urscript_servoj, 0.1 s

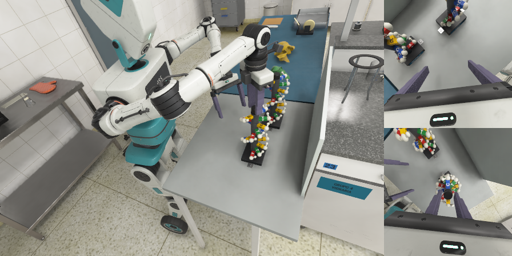R joints 114 7 -96 60 -68 99 18, 527 -32 276, 0 0 -100, 58 -82 0, 39. L joints 103 55 -105 129 -97 65 31, 405 145 110, 23 -23 -95, -71 -71 0, 128. Torso joints 384. Base. Camera 575 -639 780, -34 65 -68, 94 29 -20
servoj([1.9819, 0.1190, -1.6763, 1.0396, -1.1901, 1.7249, 0.3146]) # right
rq_move(178) # right
servoj([1.7935, 0.9583, -1.8339, 2.2545, -1.6892, 1.1371, 0.5421]) # left
rq_move(1) # left
set_torso([0.384])
set_base([0.000, 0.000, 0.0000])

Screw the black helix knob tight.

servoj([1.9690, 0.1192, -1.6543, 1.0348, -1.2088, 1.7381, -0.1431]) # right
